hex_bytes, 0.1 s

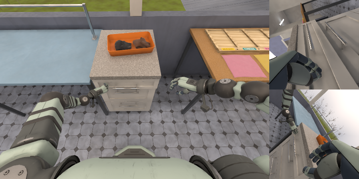R 201 474 297, -23 96 18, -75 -29 59, 22, tips 13 23 104, 17 57 105, 3 57 105, -10 57 102. L -221 710 483, 0 50 87, -96 24 -13, 0, tips 12 -37 103, 18 -45 106, 3 -41 105, -10 -39 101. Base. Head 0 57. Camera 1475, 0 84 54, 100 0 0

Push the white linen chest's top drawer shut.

800800800800800800BA08008008008008008008008008008008008007F47FC816800800800FE7800800800800800800800800800800800800800800800800800
